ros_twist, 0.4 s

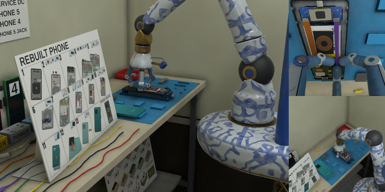R 497 -32 29, 8 1 -100, 51 86 5, 11, tips 0 -14 132, 12 7 132, -12 6 132. Base. Camera -145 1287 477, 41 -86 -31, -90 -43 0

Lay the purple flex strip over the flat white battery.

twist: {linear: {x: 0.000, y: 0.000, z: 0.015}, angular: {x: 0.01, y: -0.02, z: 0.00}}
gripper: {position: 0.014}
thumb: {thumb_x: 0.000, thumb_y: 0.000, thumb_z: 0.000}
index: {index_x: 0.000, index_y: 0.000, index_z: 0.000}
middle: {middle_x: 0.000, middle_y: 0.000, middle_z: 0.000}
cmd_vel: {linear: {x: 0.000, y: 0.000}, angular: {z: 0.000}}
